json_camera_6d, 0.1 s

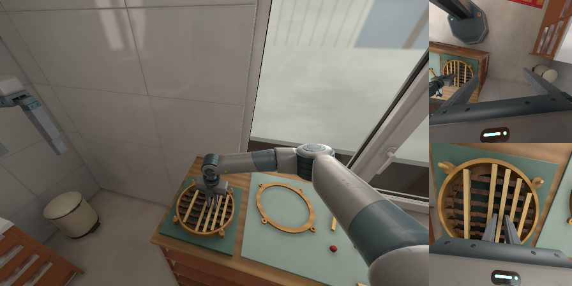R -12 293 749, 0 81 59, 96 16 -21, 21. L -452 16 385, 0 81 59, -100 4 -6, 128. Base. Camera 741, 0 -81 -59
{"right": {"position": [-0.012, 0.293, 0.749], "rotation": [0.265, -0.567, 0.780, 0.964, 0.157, -0.214], "gripper": 0.021}, "left": {"position": [-0.452, 0.016, 0.385], "rotation": [0.070, 0.589, -0.805, -0.998, 0.040, -0.058], "gripper": 0.128}, "base": [0.000, 0.000, 0.000]}

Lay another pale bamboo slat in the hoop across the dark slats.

{"right": {"position": [-0.011, 0.287, 0.744], "rotation": [0.265, -0.567, 0.780, 0.964, 0.156, -0.214], "gripper": 0.021}, "left": {"position": [-0.452, 0.016, 0.385], "rotation": [0.070, 0.589, -0.805, -0.998, 0.039, -0.058], "gripper": 0.128}, "base": [0.000, 0.000, 0.000]}
